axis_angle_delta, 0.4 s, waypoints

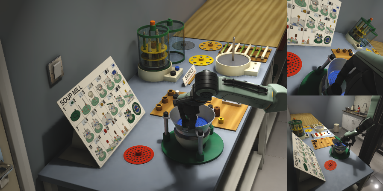R 521 230 166, 2 -2 -100, 70 -71 3, 10, tips 21 36 128, 24 76 130, 8 54 76, -14 51 67. Base. Camera -66 1457 1059, 46 -74 -49, -87 -50 -6

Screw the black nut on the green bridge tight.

position: -0.1 0.0 0.1; rotation: -0.05 0.00 -1.00 10.5; gripper: 0.0; thumb: 0.3 0.8 -0.3; index: 0.1 -0.9 -0.4; middle: 0.0 -0.1 0.1; ring: 0.0 0.0 0.0
base: 0.0 0.0 0.0
